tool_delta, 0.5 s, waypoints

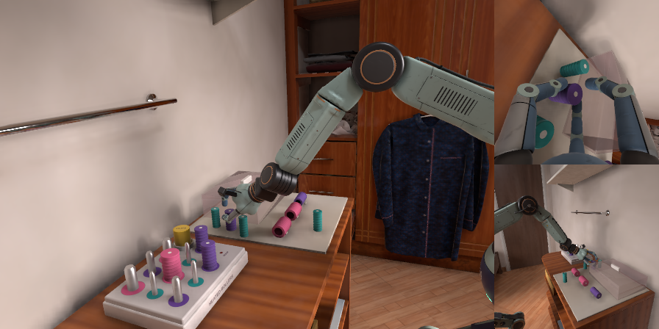R -84 415 976, -58 56 59, 42 -42 81, 34, tips 0 -25 146, 21 12 146, -22 13 147. Base. Camera 486, -2 27 96, 100 7 0

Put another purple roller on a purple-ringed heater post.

R537522471500500500480t500506498i495496498m507495497
